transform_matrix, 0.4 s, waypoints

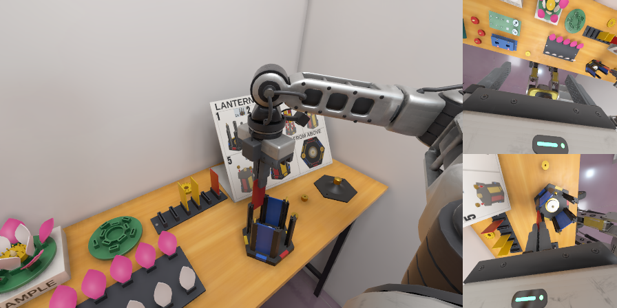R 354 -337 168, 0 0 -100, -100 1 0, 2. L 400 140 470, 0 0 -100, 0 -100 0, 110. Base. Camera 109 -56 482, 65 -52 -55, -63 -78 0
right matrix: -0.011 -1.000 -0.001 0.354 -1.000 0.011 0.003 -0.337 -0.003 0.001 -1.000 0.168; gripper: 0.002
left matrix: 1.000 0.001 0.001 0.400 0.001 -1.000 -0.002 0.140 0.001 0.002 -1.000 0.470; gripper: 0.110
base: 0.000 0.000 0.000

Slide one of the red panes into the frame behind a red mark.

right matrix: -0.003 -1.000 -0.003 0.355 -1.000 0.003 -0.001 -0.338 0.001 0.003 -1.000 0.114; gripper: 0.000
left matrix: 1.000 0.001 0.001 0.400 0.001 -1.000 -0.001 0.140 0.001 0.001 -1.000 0.469
